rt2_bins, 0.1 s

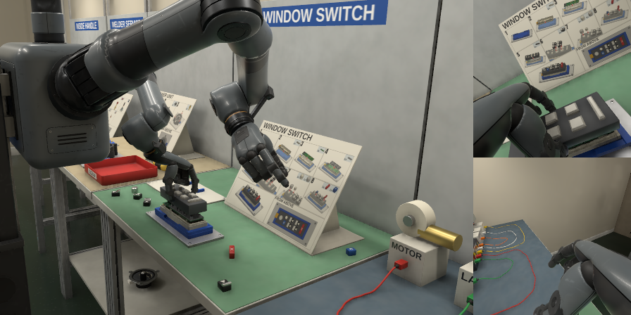R 397 -377 245, 44 -46 -77, -71 -70 1, 45, tips 17 4 124, 27 88 125, 6 44 75, -13 40 66. L 370 12 95, 2 -14 -99, -99 -14 0, 32, tips 17 -12 123, 26 -77 125, 6 -45 63, -14 -43 56. Base. Camera -178 -1046 521, 55 79 -26, 82 -57 2

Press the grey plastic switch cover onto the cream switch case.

0 128 128 128 128 128 128 135 128 128 128 128 128 128 128 128 128 128 128 128 128 128 126 129 128 129 209 128 128 128 128 128 128 128 128 128 128 128 128 128 128 128
